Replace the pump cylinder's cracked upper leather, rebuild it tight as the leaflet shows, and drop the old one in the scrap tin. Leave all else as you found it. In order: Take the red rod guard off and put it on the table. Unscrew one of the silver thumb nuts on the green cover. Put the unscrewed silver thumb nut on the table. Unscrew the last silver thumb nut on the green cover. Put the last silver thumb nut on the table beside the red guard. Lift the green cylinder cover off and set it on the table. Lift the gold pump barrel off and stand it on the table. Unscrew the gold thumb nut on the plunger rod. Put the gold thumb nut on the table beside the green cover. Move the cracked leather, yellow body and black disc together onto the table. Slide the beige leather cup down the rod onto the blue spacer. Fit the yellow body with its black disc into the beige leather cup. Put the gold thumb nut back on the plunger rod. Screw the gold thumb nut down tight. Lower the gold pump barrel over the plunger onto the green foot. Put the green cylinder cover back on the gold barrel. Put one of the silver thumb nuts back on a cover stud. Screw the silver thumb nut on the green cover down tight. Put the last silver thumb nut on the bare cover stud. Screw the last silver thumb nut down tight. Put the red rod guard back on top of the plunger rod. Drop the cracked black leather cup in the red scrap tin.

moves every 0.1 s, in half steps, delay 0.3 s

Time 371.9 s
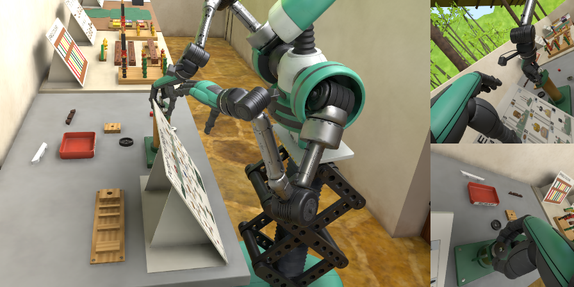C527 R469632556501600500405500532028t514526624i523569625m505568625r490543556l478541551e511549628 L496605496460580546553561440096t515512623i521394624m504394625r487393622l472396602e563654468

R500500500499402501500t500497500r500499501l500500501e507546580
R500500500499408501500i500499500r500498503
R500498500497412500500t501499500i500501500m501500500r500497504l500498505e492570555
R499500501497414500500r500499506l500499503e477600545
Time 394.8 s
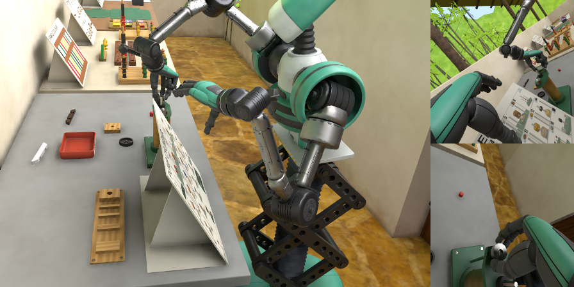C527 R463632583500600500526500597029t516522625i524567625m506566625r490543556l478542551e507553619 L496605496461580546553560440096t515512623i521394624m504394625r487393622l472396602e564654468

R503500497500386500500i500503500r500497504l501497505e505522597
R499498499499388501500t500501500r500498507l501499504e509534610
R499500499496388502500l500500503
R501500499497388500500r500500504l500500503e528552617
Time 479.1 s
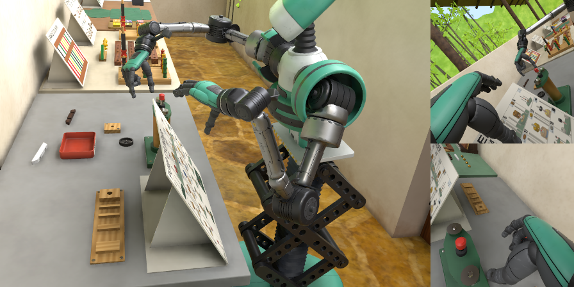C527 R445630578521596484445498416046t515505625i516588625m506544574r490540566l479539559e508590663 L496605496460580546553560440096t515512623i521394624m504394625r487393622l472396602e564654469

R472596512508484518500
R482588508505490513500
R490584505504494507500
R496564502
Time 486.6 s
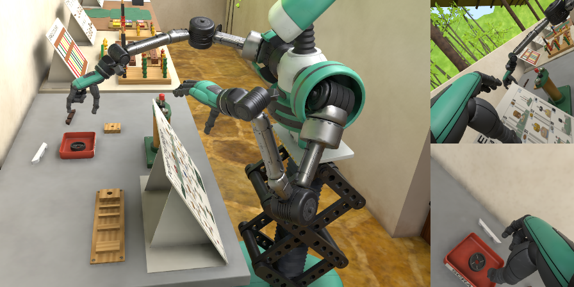C527 R402637570487599493411485458043t515507625i515586626m506543574r490540566l479540559e496582638 L496605496460580546553560440096t515512623i521394624m504394625r487393622l472396602e563654468

R547420508505500489500
R541430509504498490500
R536444506504498490500
R528460505e511474502
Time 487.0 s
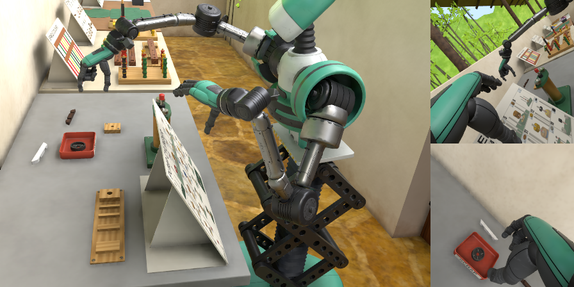C527 R412619572494600497410493457043t515507625i515586626m506543574r490540566l479540559e500573643 L496605496460580546553560440096t515512623i521394624m504394625r487393622l472396602e564654469

R520476502503500494500e510482501
R511490502
hold
hold
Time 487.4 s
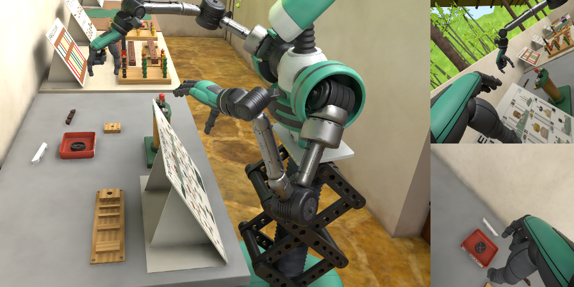C527 R420608573499600499410499457043t515507625i515586626m506543574r490540566l479540559e503569644 L496605496460580546553560440096t515512623i521394624m504394625r487393622l472396602e563654468

hold
hold
hold
hold
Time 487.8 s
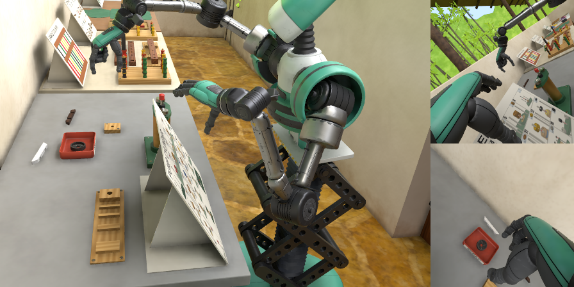C527 R420607574501600499410500457043t515507625i515586626m506543574r490540566l479540559e503568644 L496605496460580546553560440096t515512623i521394624m504394625r487393622l472396602e563654468

hold
hold
hold
hold
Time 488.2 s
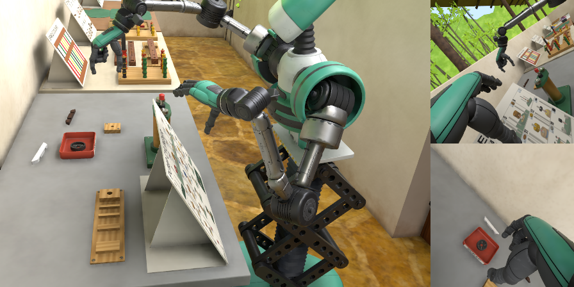C527 R420607574501600499410500457043t515507625i515586626m506543574r490540566l479540559e503569644 L496605496460580546553560440096t515512623i521394624m504394625r487393622l472396602e563654468

hold
hold
hold
hold
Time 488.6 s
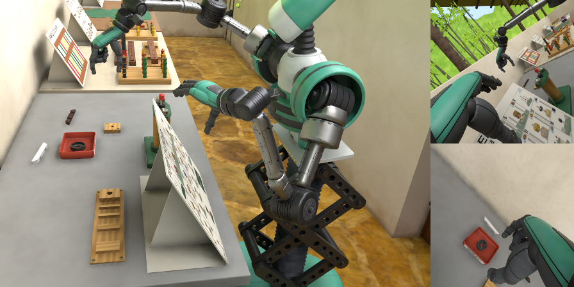C527 R420607574501600499410500457043t515507625i515586626m506543574r490540566l479540559e503569644 L496605496460580546553560440096t515512623i521394624m504394625r487393622l472396602e563654468

done
